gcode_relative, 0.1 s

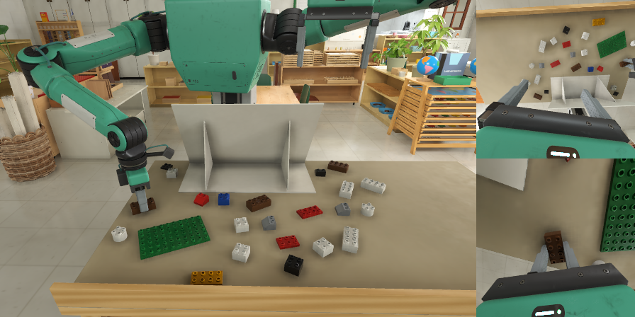R 544 -86 760, -1 0 -100, 74 67 0, 30. L 480 368 1137, 0 0 -100, 0 -100 0, 110. Base. Camera 1081 336 1211, -86 -23 -45, -25 97 -1

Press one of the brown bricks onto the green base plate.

T1 G91 G1 X1.2 Y1.2 Z4.0 A-0.1 B0.1 C-0.7 S16.9
